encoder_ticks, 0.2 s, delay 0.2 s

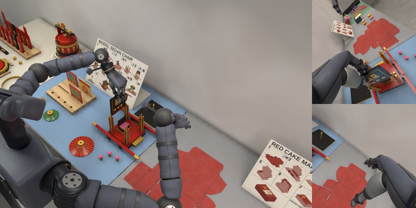R joints 74 59 -45 111 66 -95 40, 540 -300 372, 0 0 -100, 100 0 0, 96, tips 15 -12 123, 21 106 124, 4 106 125, -13 107 122, -28 104 102. L joints 82 32 -72 72 109 -76 -50, 597 95 276, -1 -4 -100, -4 100 -4, 0, tips 15 -38 124, 25 -53 126, 6 -54 125, -10 -43 56, -22 -42 51. Torso joints 742. Camera -124 -688 1353, 55 41 -73, 64 -77 6
2885,2721,1533,3308,2796,971,2507,96,15,-12,123,21,106,124,4,106,125,-13,107,122,-28,104,102,2983,2408,1233,2871,3291,1185,1479,0,15,-38,124,25,-53,126,6,-54,125,-10,-43,56,-22,-42,51,742

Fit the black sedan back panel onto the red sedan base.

2885,2721,1533,3308,2796,971,2507,96,15,-12,123,21,106,124,4,106,125,-13,107,122,-28,104,102,2973,2408,1233,2871,3286,1192,1474,0,18,-50,120,22,-46,123,6,-49,122,-10,-43,56,-22,-42,51,742
